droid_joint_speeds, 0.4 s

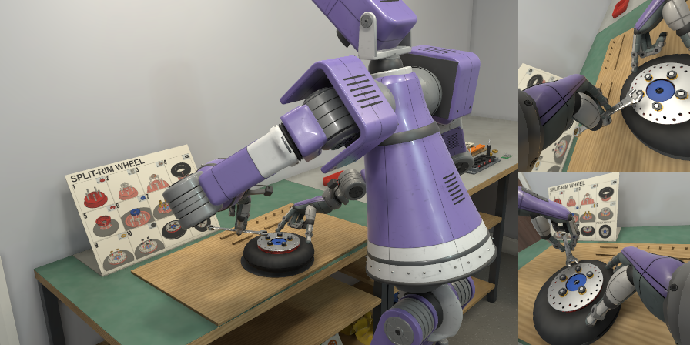R joints 19 47 -50 116 16 -31 79, 359 -57 62, 1 65 -76, 100 -1 0, 72, tips 15 -13 123, 16 104 124, 6 43 74, -10 40 66. L joints 63 43 -77 110 36 -54 22, 443 72 102, 11 13 -99, -67 74 2, 8, tips 15 -35 124, 24 -57 125, 6 -58 125, -10 -43 56. Torso joints 516. Base. Camera -591 967 709, 69 -65 -31, -70 -71 -5

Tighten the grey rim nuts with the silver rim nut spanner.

[0.00, 0.00, 0.00, 0.00, 0.00, 0.00, 0.00, 0.41, 0.000, 0.000, 0.000, 0.000, 0.000, 0.000, 0.000, 0.000, 0.000, 0.000, 0.000, 0.000, -0.32, 0.12, 0.05, 0.55, -0.65, -0.59, 0.87, 1.00, 0.000, 0.000, 0.000, 0.000, 0.000, 0.000, -0.001, 0.003, -0.002, 0.000, 0.000, 0.000, 0.000, 0.000, 0.000, 0.000]
